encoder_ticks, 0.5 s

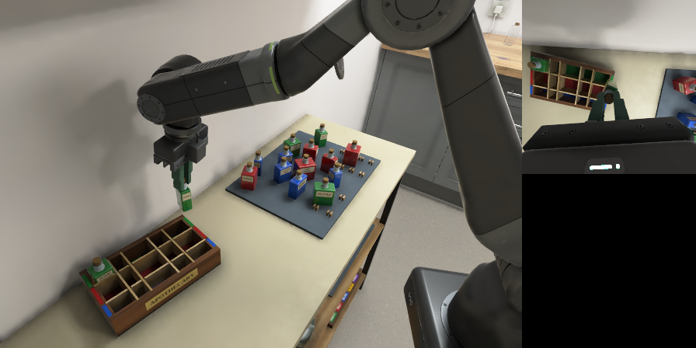R joints 8 47 65 -1 62 10, 668 -156 183, 11 -4 -99, -30 -95 0, 14. Torso joints 470. Base. Camera 432 375 638, 10 -79 -61, -99 -16 4
2139,2578,2785,2033,2752,2162,14,470,0,0,2048

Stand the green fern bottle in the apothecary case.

2038,2664,2635,2035,2816,2159,1,470,0,0,2048
